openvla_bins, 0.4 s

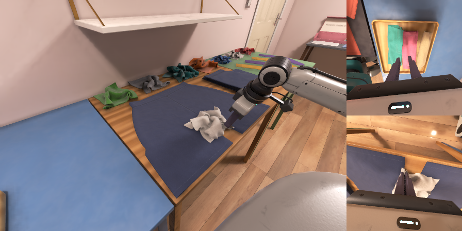R 223 32 575, -13 55 83, -74 50 -45, 3. L -501 231 81, 13 67 73, -78 -38 49, 28. Base. Head -35 38. Camera 403, 0 -79 -62

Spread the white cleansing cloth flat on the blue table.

119 102 111 118 122 123 7 128 128 128 128 128 128 55 128 128 128 128 128
